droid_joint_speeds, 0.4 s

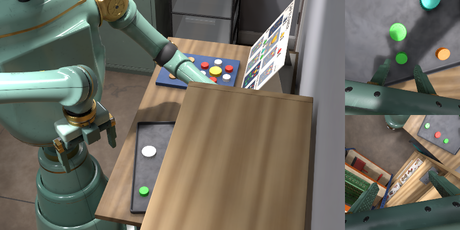R joints 123 20 -108 82 -95 106 -157, 482 -93 478, 0 0 -100, 0 100 0, 110. L joints 6 34 -3 93 73 -116 62, 367 407 69, -1 -1 -100, -33 94 -1, 51. Torso joints 457. Base. Camera 1225 -389 1348, -58 42 -70, 61 79 -3

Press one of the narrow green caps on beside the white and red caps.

[0.00, 0.00, 0.00, 0.00, 0.00, 0.00, 0.00, 0.00, 0.00, -0.02, 0.00, -0.05, -0.04, 0.05, -0.01, 0.54, 0.000, 0.000, 0.000, 0.000]
